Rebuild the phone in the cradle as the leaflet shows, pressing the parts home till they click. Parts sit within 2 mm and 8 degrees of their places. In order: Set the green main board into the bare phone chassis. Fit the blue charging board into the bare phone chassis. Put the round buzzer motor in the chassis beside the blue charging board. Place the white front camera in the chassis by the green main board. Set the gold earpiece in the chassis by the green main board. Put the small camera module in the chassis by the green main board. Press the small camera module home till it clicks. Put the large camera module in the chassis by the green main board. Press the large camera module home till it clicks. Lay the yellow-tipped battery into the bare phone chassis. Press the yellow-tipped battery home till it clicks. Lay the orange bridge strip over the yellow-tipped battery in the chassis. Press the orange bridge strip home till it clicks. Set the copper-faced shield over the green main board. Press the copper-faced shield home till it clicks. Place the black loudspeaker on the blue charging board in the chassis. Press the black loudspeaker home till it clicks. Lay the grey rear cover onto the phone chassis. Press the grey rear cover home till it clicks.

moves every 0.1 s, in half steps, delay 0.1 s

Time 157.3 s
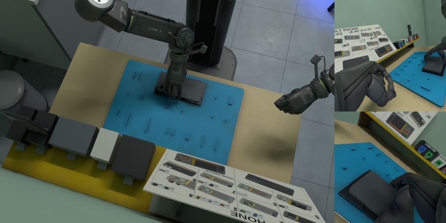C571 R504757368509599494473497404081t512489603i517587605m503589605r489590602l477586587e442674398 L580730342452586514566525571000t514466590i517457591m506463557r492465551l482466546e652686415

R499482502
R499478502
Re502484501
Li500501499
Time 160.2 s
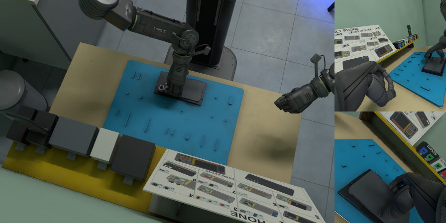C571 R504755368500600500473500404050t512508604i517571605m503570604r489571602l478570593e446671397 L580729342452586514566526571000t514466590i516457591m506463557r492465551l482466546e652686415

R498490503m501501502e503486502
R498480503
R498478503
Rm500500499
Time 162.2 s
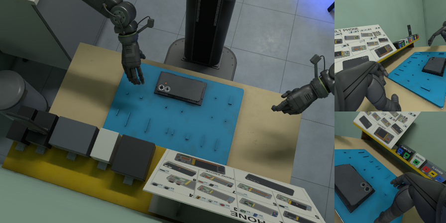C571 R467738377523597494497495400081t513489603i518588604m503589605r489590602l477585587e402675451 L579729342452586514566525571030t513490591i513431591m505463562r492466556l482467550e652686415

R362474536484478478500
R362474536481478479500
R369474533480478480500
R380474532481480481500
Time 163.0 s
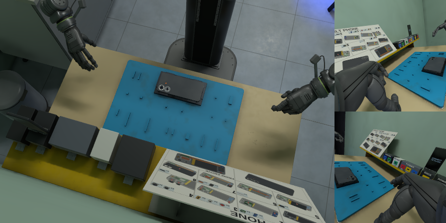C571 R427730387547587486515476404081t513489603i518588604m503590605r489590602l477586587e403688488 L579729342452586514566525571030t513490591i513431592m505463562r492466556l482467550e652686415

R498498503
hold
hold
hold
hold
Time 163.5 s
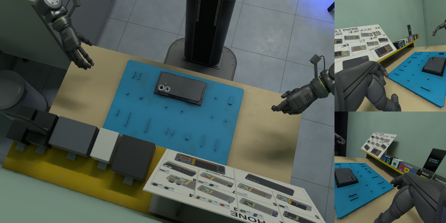C571 R425730387548587486517475405081t513489603i518588604m503590605r489590602l477586587e403688489 L579730342452586514566525571030t513490591i513431592m505463562r492466556l482467550e652686415

R502500501
L503500502
R503502502
hold
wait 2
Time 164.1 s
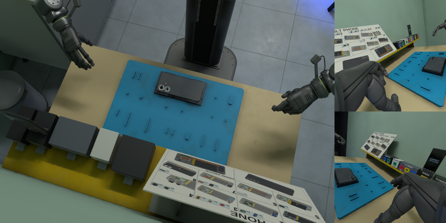C571 R426730387548587486517475405081t513489603i518588604m503590605r489590602l476587586e403688489 L580730342452586514566525571030t513490591i513431592m505463562r492466556l482467550e652686415

hold
hold
hold
hold
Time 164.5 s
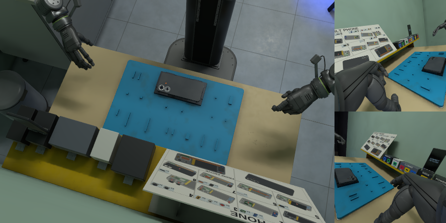C571 R426730387548587486517475405081t513489603i518588604m503590605r489590602l476587586e403688489 L580730342452586514566525571030t513490591i513431592m505463562r492466556l482467550e652686415

hold
hold
hold
hold
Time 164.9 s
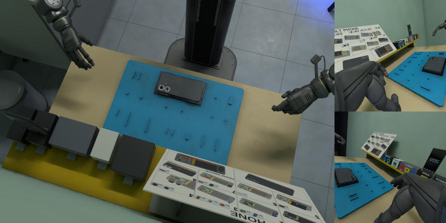C571 R426730387548587486517475405081t513489603i518588604m503590605r489590602l476587586e403688489 L580730342452586514566525571030t513490591i513431592m505463562r492466556l482467550e652686415

done
